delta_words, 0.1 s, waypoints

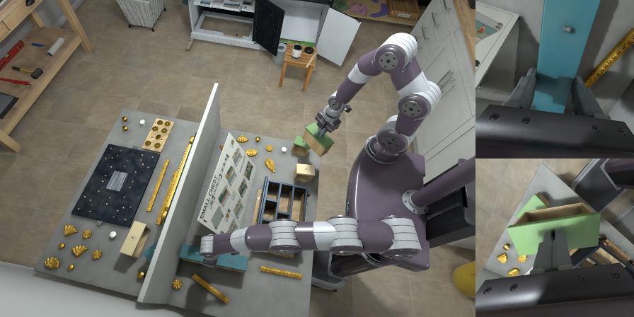R 408 993 697, -1 100 0, 58 1 -82, 5. L -67 1158 183, 0 100 0, -19 0 -98, 56. Base. Camera 1255, 2 87 49, 100 -3 0

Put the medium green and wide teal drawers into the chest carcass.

R away 1 cw 1 close 5 L right 9 up 14 near 1 tipaway 0 close 16 B501501500
